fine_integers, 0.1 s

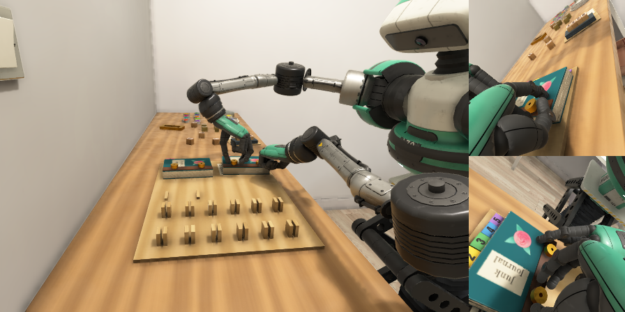R 527 -219 56, 1 2 -100, -99 10 -1, 25, tips 15 27 125, 24 67 125, 6 67 126, -10 40 66, -21 40 59. L 423 -181 17, 16 -32 -93, -44 82 -36, 0, tips 33 -78 95, 29 -110 121, 5 -40 64, -10 -37 58, -22 -38 54. Base. Camera 626 559 330, -12 -94 -32, -99 11 3
52656,-21866,5552,-20900,23167,172,2472,1510,2707,12473,2358,6659,12529,597,6698,12564,-977,4046,6603,-2089,3952,5930,42280,-18078,1669,-7277,29201,-5410,0,3293,-7815,9465,2940,-10968,12098,532,-4016,6421,-1009,-3737,5834,-2211,-3788,5429,0,0,0

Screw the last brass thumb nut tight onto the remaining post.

52741,-21991,5412,-21554,22684,63,2416,1523,2714,12475,2355,6607,12535,594,6691,12567,-980,4048,6533,-2139,3955,5864,42228,-18025,1206,-7296,29280,-5141,0,3358,-7802,9477,2896,-10198,12403,527,-4011,6442,-1013,-3758,5823,-2187,-3791,5431,-9,3,1
